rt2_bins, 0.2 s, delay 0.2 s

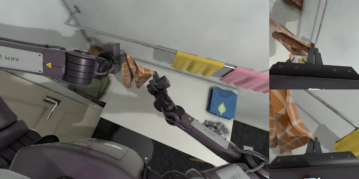R 530 -119 346, 86 29 -41, 47 -74 47, 2. L 517 43 529, 75 -8 -66, 66 5 75, 2. Base. Camera 215 -129 988, 29 16 -94, 23 -97 -9

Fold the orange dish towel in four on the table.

0 132 126 136 110 129 142 255 127 134 127 128 131 133 255 128 128 128
